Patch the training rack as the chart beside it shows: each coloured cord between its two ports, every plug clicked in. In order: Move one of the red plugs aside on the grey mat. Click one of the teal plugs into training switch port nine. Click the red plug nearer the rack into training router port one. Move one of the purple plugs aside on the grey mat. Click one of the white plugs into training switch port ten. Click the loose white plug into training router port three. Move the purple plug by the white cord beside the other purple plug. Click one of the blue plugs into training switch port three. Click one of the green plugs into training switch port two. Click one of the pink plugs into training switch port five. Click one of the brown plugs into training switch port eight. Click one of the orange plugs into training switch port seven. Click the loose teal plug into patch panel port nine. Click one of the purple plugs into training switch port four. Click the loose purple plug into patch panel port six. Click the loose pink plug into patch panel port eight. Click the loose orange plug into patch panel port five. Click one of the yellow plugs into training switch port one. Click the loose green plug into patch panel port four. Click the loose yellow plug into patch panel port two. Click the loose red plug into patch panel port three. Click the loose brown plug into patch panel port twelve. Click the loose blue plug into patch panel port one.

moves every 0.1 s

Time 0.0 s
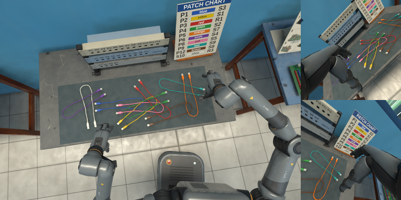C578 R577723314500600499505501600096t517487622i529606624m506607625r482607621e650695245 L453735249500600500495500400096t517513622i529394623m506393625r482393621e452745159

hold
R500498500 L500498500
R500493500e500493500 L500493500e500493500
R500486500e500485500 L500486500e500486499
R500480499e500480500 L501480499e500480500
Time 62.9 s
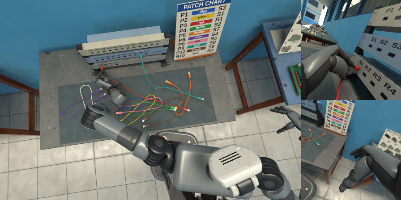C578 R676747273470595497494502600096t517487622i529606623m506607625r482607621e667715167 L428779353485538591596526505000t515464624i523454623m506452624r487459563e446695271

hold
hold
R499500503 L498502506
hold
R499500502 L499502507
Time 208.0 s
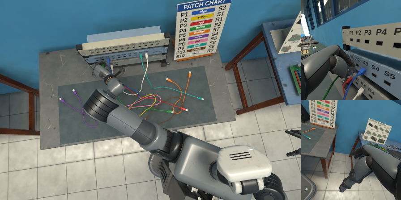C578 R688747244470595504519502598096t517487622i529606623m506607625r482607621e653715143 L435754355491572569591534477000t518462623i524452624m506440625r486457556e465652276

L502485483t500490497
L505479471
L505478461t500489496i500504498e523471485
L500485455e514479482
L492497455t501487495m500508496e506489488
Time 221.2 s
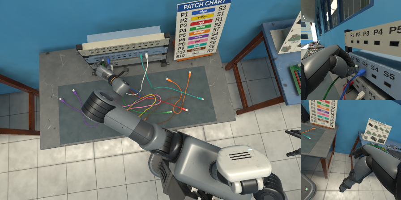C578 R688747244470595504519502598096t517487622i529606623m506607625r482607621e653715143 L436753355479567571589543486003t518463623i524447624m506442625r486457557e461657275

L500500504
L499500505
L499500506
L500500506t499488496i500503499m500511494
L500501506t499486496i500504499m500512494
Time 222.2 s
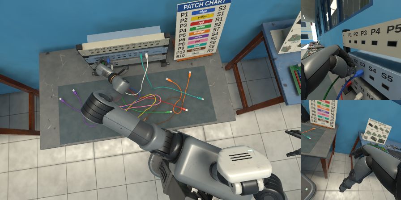C578 R688747243470595504519502598096t517487622i529606623m506607625r482607621e653715143 L436753358479567571589543486002t518464624i524449623m506443625r486457557e460659275

Lt500496499i500501500m500503499
Lt500501500i500499500m500499500
Lt500501500i500498500m500499500
Lt500502500i500497501m500498500
Lt500502500i500497501m500498500
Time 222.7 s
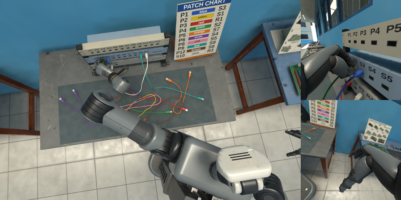C578 R688747243470595504519502598096t517487622i529606623m506607625r482607621e653715143 L435754358479567571589543486006t517466624i524447623m506440625r486457557e460659275

Lt500506500i501492501m500495500r500501501
Lt500508500i501491501m500494499r500501505
Lt500509500i501492501m500496500r500503507
Li501494501m500499500r500502507
Lt500508501i501494501r500501505
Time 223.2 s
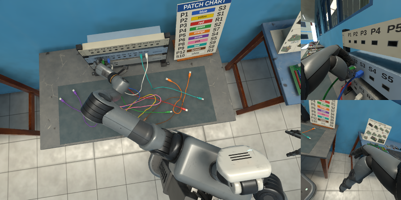C578 R688747243470595504519502598096t517487622i529606623m506607625r482607621e653715143 L435754358479567571589543486017t516470623i525439624m506434625r487460564e460659275

Li501493501
L501501501t501507501
L501500500i501493501r500500501
L501500498501500499500
L501503494510498495500t501505501
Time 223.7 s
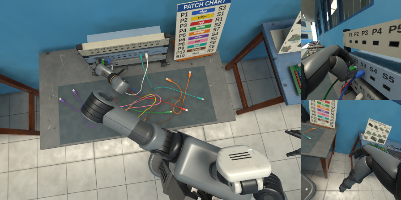C578 R688747244470595504519502598096t517487622i529606623m506607625r482607621e653715143 L435753357479566572590542488024t517474623i525432625m506435625r487460567e460658275

L501507489519497490500t501504501
L500509486524497488500i500502500
L500509486523497488500t500503501i500503500
L500507490516498491500t499501501i500503500
L500504495508499495500i500502500
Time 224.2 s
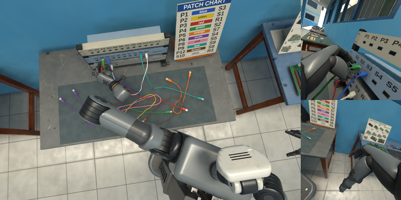C578 R688747243470595504519502598096t517487622i529606623m506607625r482607621e653715143 L435756353484540590596526505024t518475624i525434625m506435625r487460567e455668275

L500501499503499499500t498499500
hold
L500500499t499498500
L500500499t499498500
Lt499498499
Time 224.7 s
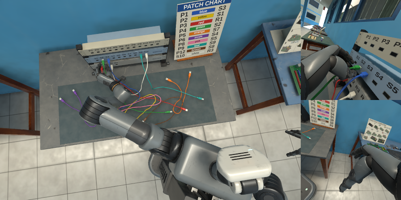C578 R688747244470595504519502598096t517487622i529606623m506607625r482607621e653715143 L435756352484539591596526506022t516473624i525435625m506435625r487460567e454669274

Lt500499499
hold
Lt501500500
hold
hold
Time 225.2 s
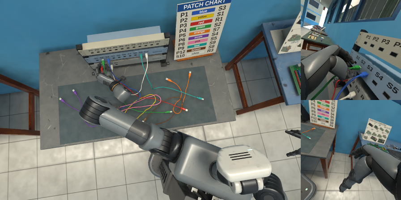C578 R688747244470595504519502598096t517487622i529606623m506607625r482607621e653715143 L435756352484539591596526506021t517472624i525435625m506435625r487460567e454669274

L501500498t500496500i500505500m500505500
L502499496500500499500t500495500i499506500
L501499496t500495500i499506500m500506500
Lt500495500i499506500m500506500
L500500500t500496500i499506500m500506500
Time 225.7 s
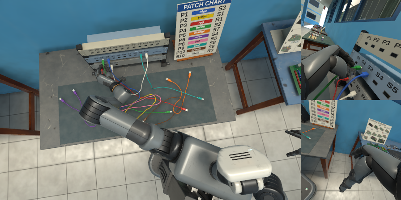C578 R688747244470595504519502598096t517487622i529606623m506607625r482607621e653715143 L436756351484539591597525506008t517466624i524442625m506442625r487460567e455668274

Lt500496500i499507500m500506500
L500500501t500495500i499507500m500506500
Lt500495500i499507499m500506500
L500500502t500494500i500503499m500506500
Lt501493499m500504499
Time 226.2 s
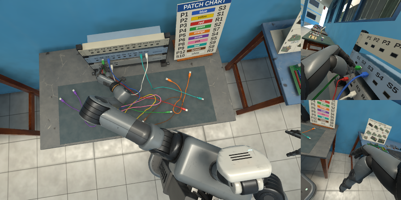C578 R688747243470595504519502598096t517487622i529606623m506607625r482607621e653715143 L435756351484539591597525506000t516463625i524449625m506450626r487460567e455668274

L499500504t502485495i499508497m500507496r500500499
L499500506t504472488i499516493m500514491r500500497
L499500508t505471487i499516493m500515491
L498501511t504478491i499511495m500512494r500500497
L497502514t504484494i499509496m500509495r500500497
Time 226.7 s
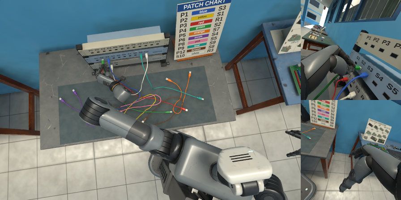C578 R688747243470595504519502598096t517487622i529606623m506607625r482607621e653715143 L435756352483539591597525507000t515459623i524452624m506451625r487460563e454668274

L497503516t503490497i500506498m500506497
R499500503 L498503518t503493498i500504499m500504498r500499499
L499503520r500499501
L500503520
L501502519
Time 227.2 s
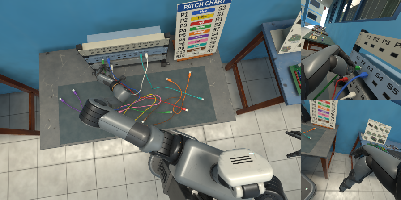C578 R688747242470595504519501598096t517487622i529606623m506607625r482607621e653715143 L435756352483539590597525507000t515460623i524452624m506451625r487459562e454670274

R499500505 L500501516
L498501513
L498501512
L499501512
R499500505 L499501512
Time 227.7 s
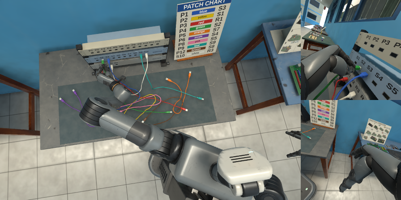C578 R688747242470595504519502598096t517487622i529606623m506607625r482607621e653715143 L435756352483540590597525507000t515459623i524452624m506451625r487459563e454669274

hold
L499501512
R499500505 L498501512
hold
L499501511
L500501508
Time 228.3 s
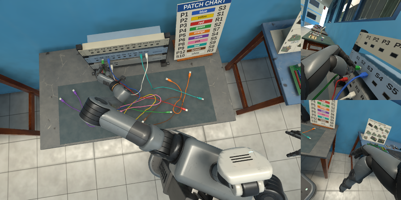C578 R688747243470595504519502598096t517487622i529606623m506607625r482607621e653715143 L435756352484539590597525507000t515460623i524452624m506451625r487459563e454669274

L501501505
L500502507r500501501
L500502510
L499502515
L497503519
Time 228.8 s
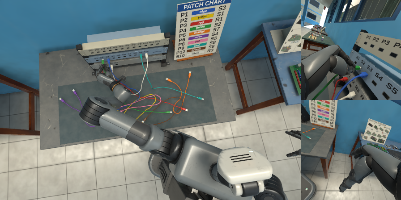C578 R688747243470595504519502598096t517487622i529606623m506607625r482607621e653715143 L435756352483539591597525507000t515460624i524452624m506451625r487460563e454669274

L499503521
R499500505 L500504522
L500504522
L502503521
R499500506 L501502517
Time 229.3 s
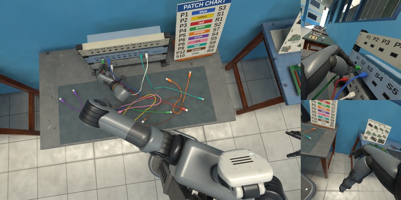C578 R688747242470595505519501598096t517487622i529606623m506607625r482607621e653715143 L435756352483539590596525507000t515460624i524452624m506452624r487460563e454670274

L499501513
L499501512
hold
L499502512
L499502512
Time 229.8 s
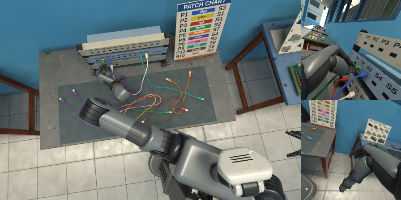C578 R688747242470595504519502598096t517487622i529606623m506607625r482607621e653715143 L435756352483539590597525507000t515460624i524452624m506452624r487460563e454669274

hold
R499500505 L499502511
hold
hold
hold
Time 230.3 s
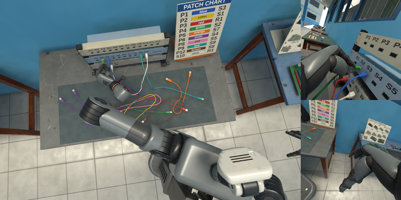C578 R688747243470595504519502598096t517487622i529606623m506607625r482607621e653715143 L435756352483539590597525507000t515460624i524452624m506452624r487460563e454669274

hold
hold
hold
L500501507
L501501504
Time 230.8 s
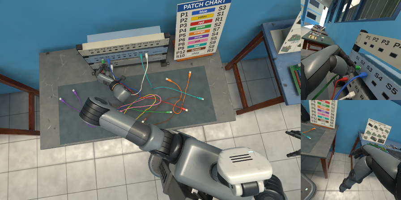C578 R688747243470595504519502598096t517487622i529606623m506607625r482607621e653715143 L435756352484539591597525507000t515460624i524452624m506452624r487460563e455669275

L501502506
L500502509
L499503515
L498504520
L499504522
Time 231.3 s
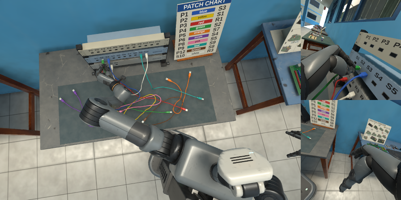C578 R688747242470595504519501598096t517487622i529606623m506607625r482607621e653715143 L435756352483539590597525507000t515461624i524452624m506453624r487460563e454670274

L500504523
L501504523
R499500506 L502504522
L501503516
L499502509
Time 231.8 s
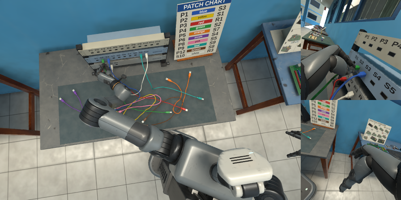C578 R688747242470595504519501598096t517487622i529606623m506607625r482607621e653715143 L436756354483539590596525507000t515461624i524452624m506453624r487460563e454670274

L498502507
L498502507500501500500
R499500503
L498502507
R499500504
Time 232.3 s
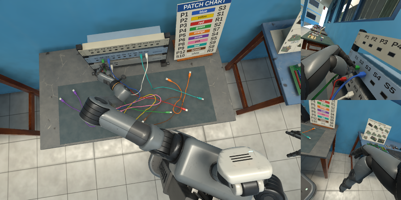C578 R688747243470595504519502598096t517487622i529606623m506607625r482607621e653715143 L436756354484539591597525506000t515461624i524452624m506453624r487460563e454669275

L499502508
L499502507
R499500503 Lt502496498i500498500m500497500r500500501
Lt502504500i501490502m500489501r500500502
L499501505t502510500i501485502m500488500r500500503
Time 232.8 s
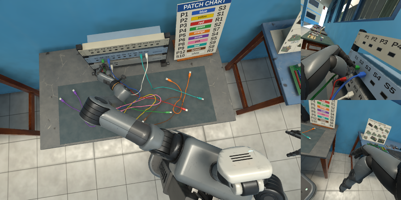C578 R688747243470595504519502598096t517487622i529606623m506607625r482607621e653715143 L436756354484539591597525506000t516463624i524450625m506450623r487460565e454669275

L499500503t501511500i502484501m500485501
L499498497t500507500i502483500m500482502
L500494487499498500500i502484499m500483503
L503485471498492500500i501489498m500485502
L507479458496485500500i500500499m500499500
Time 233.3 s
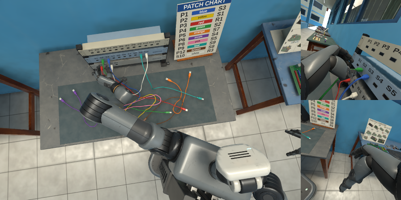C578 R688747244470595504519502598096t517487622i529606623m506607625r482607621e653715143 L437751345477541588596525513026t517471624i526429623m506429625r487460567e458662275

L505476453495480500500i500505501m500505500
L498479454494477499500m500506500
L486486456494476499500
L475493458494476498500
R499499499 L470498460494476497500
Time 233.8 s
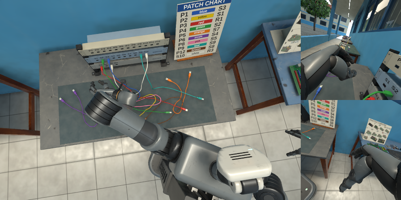C578 R688747244470595504519502598096t517487622i529606623m506607625r482607621e653715143 L429743320445551566583526548021t517472624i525435625m506435624r487460567e468646272

L471502460494475497500
L486512462494475496500
L504523467495475496500
L523530481495475495500
R499500501 L537532493495475495500
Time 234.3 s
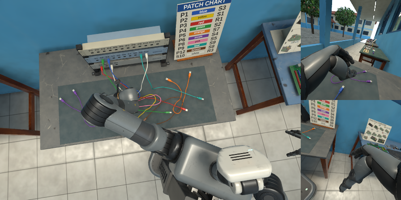C578 R688747243470595504519502598096t517487622i529606623m506607625r482607621e653715143 L430753303427561531556527578021t517472624i525435625m506435624r487460567e463652272

L545532499496475494500
L545531501497476494500
L541530502497478494500
L536529502497480494500
L531532501498480494500e501543517
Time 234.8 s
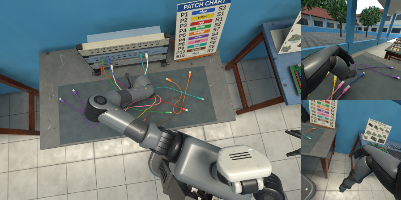C578 R688747244470595504519502598096t517487622i529606623m506607625r482607621e653715143 L452769302427569497524529593020t517472624i525435625m506435624r487460567e452683278

L526539502499479494500e506540519
L521541503499481494500e507536515
L511536501499487496500e507527511
L504526500500494498500e506516508
L501516500
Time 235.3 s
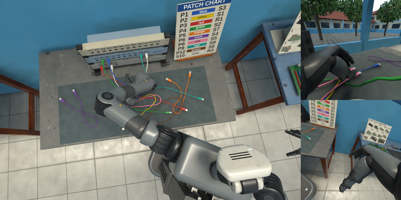C578 R688747244470595504519502598096t517487622i529606623m506607625r482607621e653715143 L459787302435573479502529596020t517472624i525435625m506435624r487460567e456699286

L500507500
L500502500
hold
hold
hold
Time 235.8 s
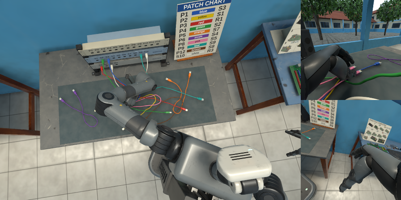C578 R688747244470595504519502598096t517487622i529606623m506607625r482607621e653715143 L459788302435573479502529596020t517472624i525435625m506435624r487460567e456701287

hold
hold
L494503498501501497500
L489508496502502494500
L486513495503502492500
